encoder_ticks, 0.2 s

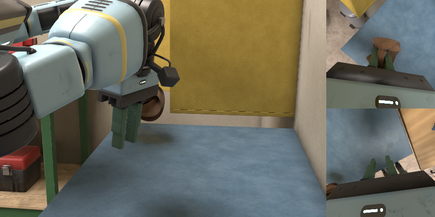R joints 113 50 -71 113 100 -104 98, 444 -222 124, -12 7 -99, -55 -83 0, 29. L joints 133 38 -98 128 71 -93 110, 476 160 118, 46 16 -87, 34 -94 1, 14. Torso joints 376. Base. Camera 479 -968 370, 4 97 -25, 100 -4 0
3336,2614,1240,3334,3187,866,3167,29,3560,2479,932,3502,2858,993,3296,14,376,0,0,2048

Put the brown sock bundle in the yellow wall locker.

3336,2613,1239,3334,3187,865,3167,29,3557,2617,945,3579,2839,1029,3165,8,375,0,0,2048
